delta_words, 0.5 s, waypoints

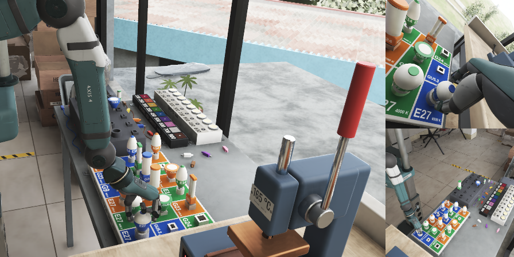R -71 689 868, 0 100 0, 99 0 14, 32, tips 17 14 125, 14 77 125, 6 44 70. Base. Camera 787, 4 42 90, 100 -10 0

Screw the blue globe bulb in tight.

R near 1 cw 1 close 14t479510499i520490499m500500499
